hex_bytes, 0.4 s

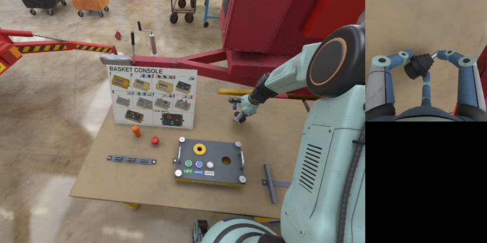R 289 635 492, -12 97 22, 57 -11 81, 58, tips 0 -38 146, 29 17 146, -33 20 146. Base. Camera 701, 0 82 57, 100 0 0

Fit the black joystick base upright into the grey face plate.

7D67A27C5801B26470B3580080F7FF80080080080E7E8806800800800
